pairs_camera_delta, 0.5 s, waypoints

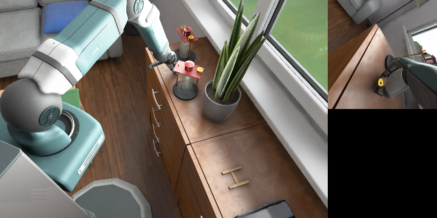R 61 -199 1137, 37 58 72, 6 -79 61, 10, tips 15 28 125, 16 64 126, 6 44 70. Base. Camera 810, 3 -59 -80

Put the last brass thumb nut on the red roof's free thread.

position x=+1 y=-12 z=-16 grip=-10 thumb thumb_x=+1 thumb_y=+5 thumb_z=-1 index index_x=+0 index_y=-4 index_z=-1 middle middle_x=+0 middle_y=+0 middle_z=-3 | base forward=+0 left=+0 turn_left=+0.0
